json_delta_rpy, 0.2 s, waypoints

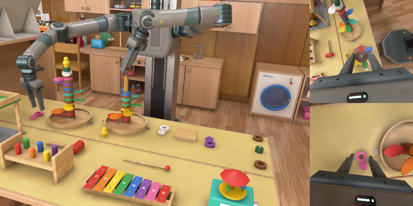R 719 -395 51, -14 2 -99, 14 99 0, 59. L 592 90 313, 0 -42 -91, -100 0 0, 49. Base. Camera 1710 724 639, -86 -36 -37, -40 91 4

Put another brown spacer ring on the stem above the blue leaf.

{"left": {"position": {"x": -0.2, "y": -1.2, "z": -10.1}, "grip": 0.30}}
